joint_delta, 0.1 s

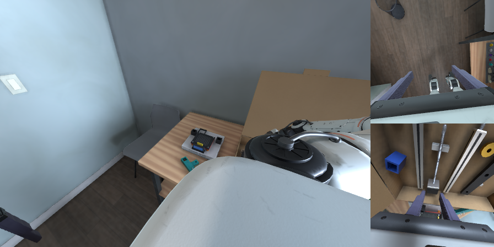R joints 79 144 -122 86 -31 48 84, 44 -664 75, 57 1 -82, -1 100 0, 47. L joints 85 25 -79 92 -94 99 -115, 479 95 192, 0 0 -100, 0 -100 0, 128. Torso joints 402. Base. Head -60 34. Camera 114 -77 589, 41 -72 -57, -87 -50 0

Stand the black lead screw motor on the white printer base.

R503498496499499497499500 B500500500 E501500
